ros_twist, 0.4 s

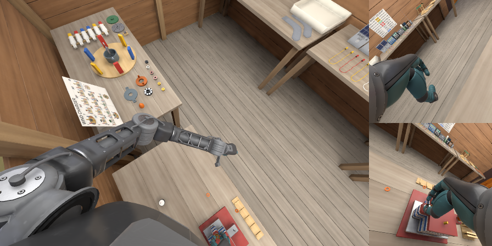R -13 -274 159, 1 1 -100, 73 -68 0, 16, tips 21 34 123, 24 66 126, 5 63 124, -10 40 66. L 411 -165 157, 0 0 -100, -51 86 0, 18, tips 17 -24 107, 17 -70 108, 6 -43 74, -10 -40 66. Base. Camera 208 24 996, 30 15 -94, 44 -90 0

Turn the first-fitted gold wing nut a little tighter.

right_twist: {linear: {x: -0.001, y: 0.001, z: 0.013}, angular: {x: 0.00, y: 0.00, z: 0.00}}
right_gripper: {position: 0.019}
right_thumb: {thumb_x: -0.025, thumb_y: -0.038, thumb_z: 0.014}
right_index: {index_x: 0.000, index_y: 0.000, index_z: 0.000}
right_middle: {middle_x: 0.003, middle_y: 0.030, middle_z: 0.015}
right_ring: {ring_x: 0.000, ring_y: 0.000, ring_z: 0.000}
left_twist: {linear: {x: 0.000, y: 0.000, z: 0.000}, angular: {x: 0.00, y: 0.00, z: 0.00}}
left_gripper: {position: 0.018}
left_thumb: {thumb_x: 0.000, thumb_y: 0.000, thumb_z: 0.000}
left_index: {index_x: 0.000, index_y: 0.000, index_z: 0.000}
left_middle: {middle_x: 0.000, middle_y: 0.000, middle_z: 0.000}
left_ring: {ring_x: 0.000, ring_y: 0.000, ring_z: 0.000}
cmd_vel: {linear: {x: 0.000, y: 0.000}, angular: {z: 0.000}}
